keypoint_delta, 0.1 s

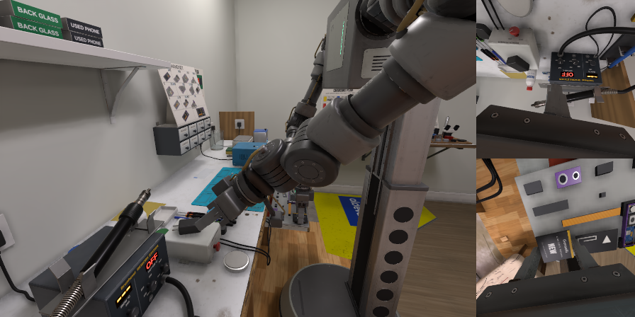R 237 494 769, 0 100 0, 23 0 97, 61. L -83 269 399, -73 66 17, -34 -13 -93, 0. Base. Camera 528, -1 30 95, 100 3 0

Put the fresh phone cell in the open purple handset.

R500501500501500505499500494 L500500500498500496501501504 B500500500
